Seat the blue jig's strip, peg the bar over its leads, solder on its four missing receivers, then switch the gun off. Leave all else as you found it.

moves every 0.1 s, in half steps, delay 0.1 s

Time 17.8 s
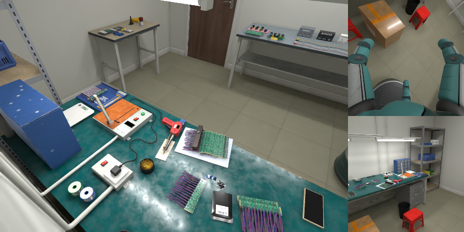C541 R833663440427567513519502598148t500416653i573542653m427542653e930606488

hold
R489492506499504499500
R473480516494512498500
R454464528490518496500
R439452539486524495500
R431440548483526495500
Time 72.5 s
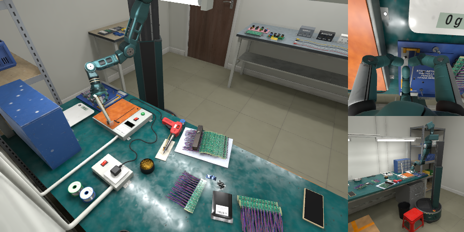C541 R378687499500600500454500589012t500485636i512507636m488507636e421616553

hold
R500514500
R503528500
R501532499500502500500
R501526499
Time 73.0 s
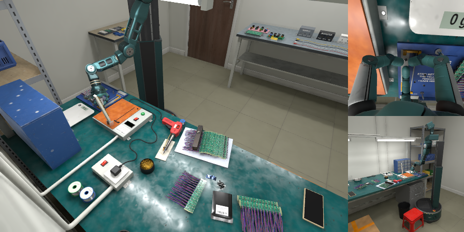C541 R378691499500600500455500589012t500485636i512507636m488507636e421615553

R500514500
hold
hold
R500500500
R500498500
Ri501501501
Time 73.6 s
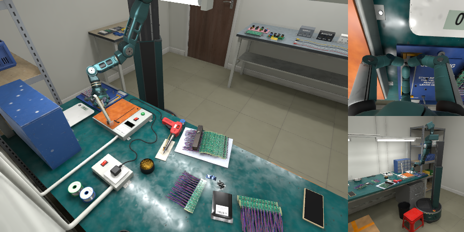C541 R378694499500600500455500589012t500485636i512507636m488507636e420615552

hold
hold
hold
R501498501
hold
hold
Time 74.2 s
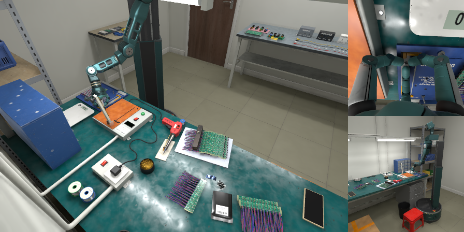C541 R378693499500600500455500589012t500485636i513507637m488507636e420615553

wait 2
Rt500505500i496497500m504498500
hold
Rt500505500i495497500m504498500
Rt500505500i495497500m504497500
Rt500505500i495497500m504498500
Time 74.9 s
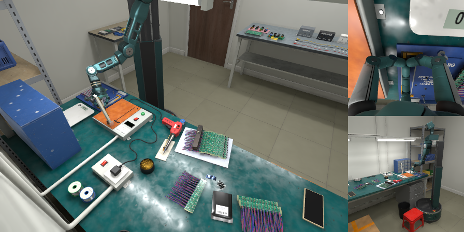C541 R378693499500600500455500589002t500491636i508505637m491505636e420615553

Rt500500499i499499499m501499499
Rt500501498i497499497m502499497
hold
Ri498499498
hold
